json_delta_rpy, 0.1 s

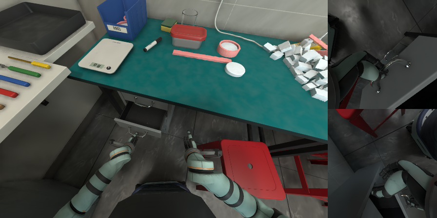R 444 -138 563, 97 0 -26, -26 0 -97, 40, tips 12 13 105, 18 66 105, 4 65 105. L 505 140 427, 92 -29 -26, 25 -8 97, 0, tips 12 -39 103, 17 -43 104, 4 -38 103. Base. Head -3 34. Camera 306 -5 1087, 49 -4 -87, -5 -100 2

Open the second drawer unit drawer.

{"right": {"grip": 0.50}, "left": {"position": {"x": -2.5, "y": 0.9, "z": 0.0}, "grip": 0.01}}
